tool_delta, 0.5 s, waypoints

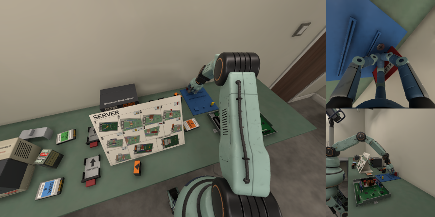R 225 667 704, -12 91 40, -25 -42 87, 0, tips 0 -7 146, 7 4 146, -7 4 146. Base. Camera 695, 0 79 61, 100 0 0

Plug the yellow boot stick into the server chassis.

R503498506500500500501t500503499i496498498m504498498 B500500500
